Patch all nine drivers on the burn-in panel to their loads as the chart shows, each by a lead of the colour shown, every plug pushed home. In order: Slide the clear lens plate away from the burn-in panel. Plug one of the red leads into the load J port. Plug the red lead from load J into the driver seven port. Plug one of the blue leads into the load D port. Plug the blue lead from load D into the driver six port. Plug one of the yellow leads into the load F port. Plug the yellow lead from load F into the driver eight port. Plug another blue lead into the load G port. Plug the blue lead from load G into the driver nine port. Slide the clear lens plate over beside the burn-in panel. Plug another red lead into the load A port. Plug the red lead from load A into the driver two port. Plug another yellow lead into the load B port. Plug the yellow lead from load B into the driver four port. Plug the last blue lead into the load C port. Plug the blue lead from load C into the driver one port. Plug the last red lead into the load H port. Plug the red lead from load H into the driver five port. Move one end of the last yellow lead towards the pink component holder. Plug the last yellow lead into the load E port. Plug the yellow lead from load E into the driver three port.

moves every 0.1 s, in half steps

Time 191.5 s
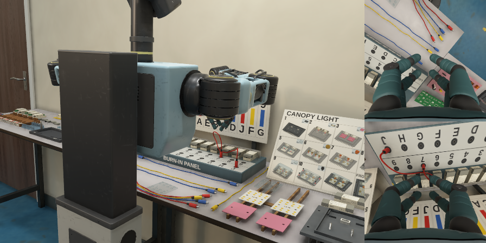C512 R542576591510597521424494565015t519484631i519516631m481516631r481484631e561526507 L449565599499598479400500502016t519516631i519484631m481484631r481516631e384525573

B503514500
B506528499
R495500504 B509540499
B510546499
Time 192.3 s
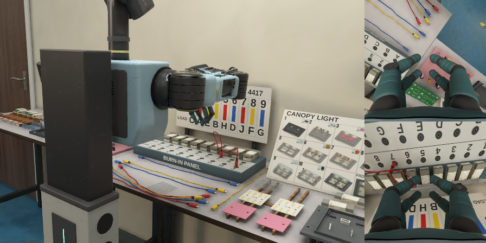C512 R524576611510597520424494565015t519484631i519516631m481516631r481484631e544526525 L431565619500598479400500502016t519516631i519484631m481484631r481516631e367525592

hold
hold
hold
hold
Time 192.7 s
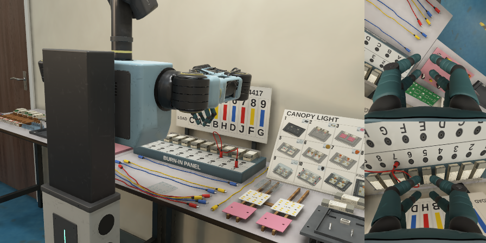C512 R526576610509597521424493565015t519484631i519516631m481516631r481484631e544526526 L432565618499598479400500502016t519516631i519484631m481484631r481516631e367525592

hold
hold
hold
hold
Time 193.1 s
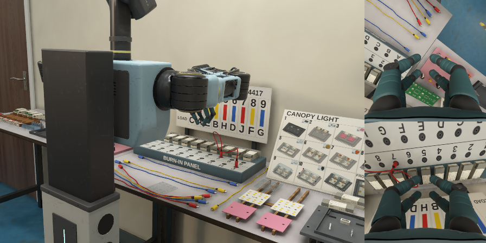C512 R525576610510597521424494565015t519484631i519516631m481516631r481484631e544526526 L432565618499598479400500502016t519516631i519484631m481484631r481516631e367525592

hold
hold
hold
hold
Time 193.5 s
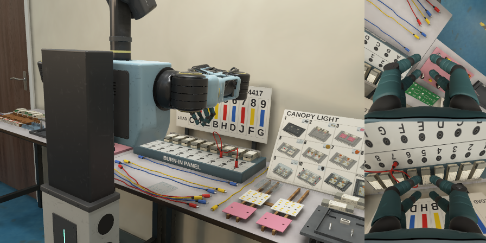C512 R525576611510597521424494565015t519484631i519516631m481516631r481484631e544526526 L432565618499598479400500502016t519516631i519484631m481484631r481516631e367525592

R506502475499500502500 L511504491503506500500
R514504451496498502500 L522512486503512500500
R523510410489496505500 L539524477507524497500
R535514377485494507500 L554534470508532496500
